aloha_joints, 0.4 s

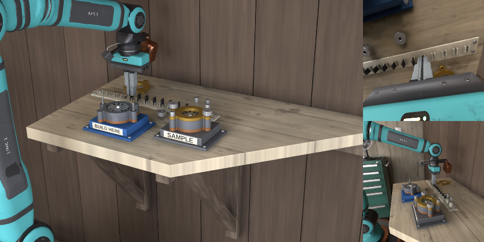R joints 8 -8 116 0 72 -2, 556 -71 35, 0 0 -100, 10 99 0, 3. Camera -925 -918 712, 83 38 -42, 41 -91 -2
[0.143, -0.138, 2.020, 0.001, 1.260, -0.043, 0.02]

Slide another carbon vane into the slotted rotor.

[0.153, -0.169, 1.978, 0.001, 1.334, -0.052, 0.00]
